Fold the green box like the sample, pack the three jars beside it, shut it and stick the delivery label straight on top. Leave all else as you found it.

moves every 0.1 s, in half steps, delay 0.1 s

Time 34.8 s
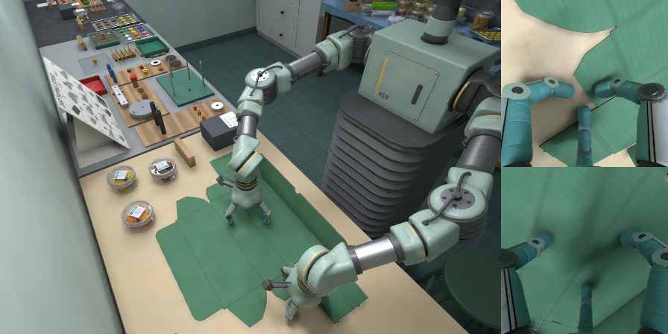C546 R494699390500600500586500552101t500444646i553529645m450533646e507626457 L525703329489598517448479583030t500523633i520489632m481489632e596623335

Lm499500501
hold
Li501502501m499502501
Li501503501
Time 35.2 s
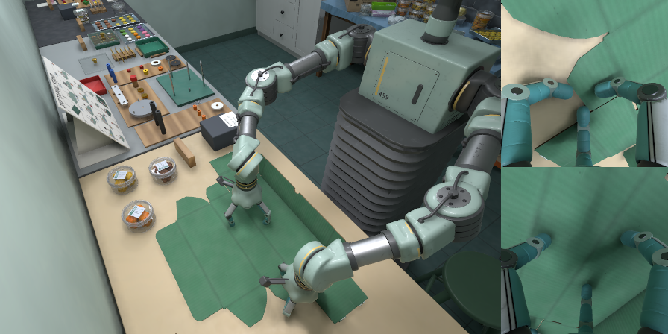C546 R494699389501600500586500552102t500444646i553529645m451533646e507626457 L524703330489598517448480583031t500523633i519487632m480487632e595623336

L498498506m499503501
L497490508500500497500
L495480511495500497500
L492470514490500493500i501504500m499504501
L489462519485500490500m499505500
L485458524480500486500i501505499
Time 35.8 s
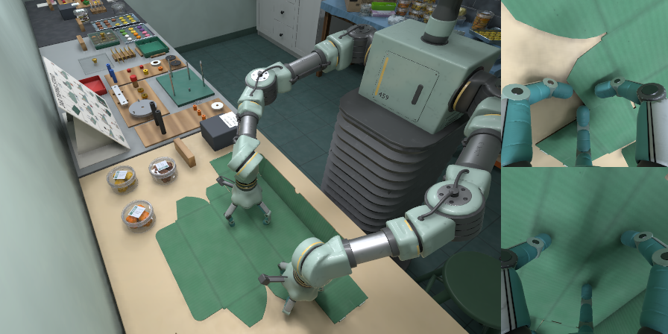C546 R494699389500600500586500552102t500444646i553529645m451533646e507626457 L524700330491599513448484584032t500523633i520486634m480486634e594620336

L480458532474500484500i501506499m499506499
L477462540473502483500m499506499
L482470529484502488500i501507499m499507499
L497482505504500501500i501507499
